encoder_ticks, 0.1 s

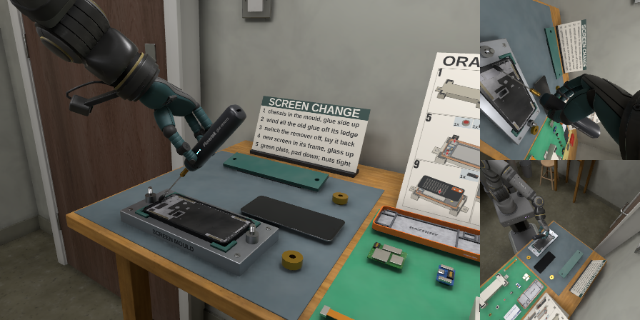R joints -15 9 22 122 -75 40 59, 463 146 127, 22 -52 -82, 92 39 0, 21, tips 12 22 104, 20 55 105, 6 55 105. Torso joints 514. Base. Camera 255 -271 286, 52 78 -34, 83 -55 2
1876,2153,2293,3437,1190,2501,2716,21,12,22,104,20,55,105,6,55,105,514,0,0,2048

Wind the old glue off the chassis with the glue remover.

1875,2158,2293,3431,1190,2504,2714,6,15,39,99,19,49,104,5,46,102,514,0,0,2048
